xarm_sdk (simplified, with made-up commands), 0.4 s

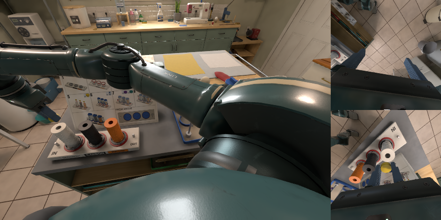R 559 23 1085, 6 -12 -99, 89 45 0, 29. L 330 419 1206, 0 0 -100, 0 100 0, 110. Base. Head -45 46. Camera 87 -57 1403, 49 -49 -72, -71 -71 0
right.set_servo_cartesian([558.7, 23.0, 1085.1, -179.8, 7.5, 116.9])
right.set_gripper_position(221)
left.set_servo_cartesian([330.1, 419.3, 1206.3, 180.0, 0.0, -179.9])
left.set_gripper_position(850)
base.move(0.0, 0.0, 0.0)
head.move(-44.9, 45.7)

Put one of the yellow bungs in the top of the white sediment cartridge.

right.set_servo_cartesian([563.5, 36.1, 1065.0, -180.3, 7.8, 117.2])
right.set_gripper_position(175)
left.set_servo_cartesian([330.1, 418.9, 1206.2, 180.0, 0.0, -179.9])
head.move(-44.8, 45.7)
